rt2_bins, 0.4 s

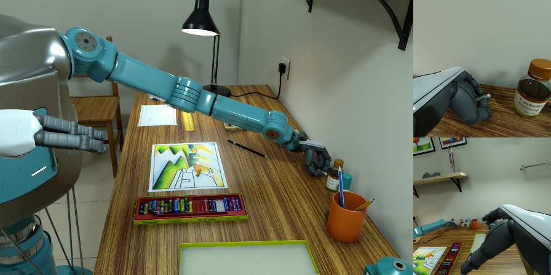R 487 -47 369, -30 74 -60, 86 49 17, 96, tips 15 -12 123, 21 106 124, 4 106 125. L 610 681 -3, 55 -10 -83, -18 -98 0, 4, tips 17 -33 106, 18 -60 108, 6 -44 74. Camera 896 -234 591, -56 69 -47, 77 63 1

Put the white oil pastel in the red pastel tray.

0 128 128 128 128 128 128 0 128 128 128 128 128 128 128 128 128 128 128 128 128 128 128 255 128 126 128 129 132 128 128 128 128
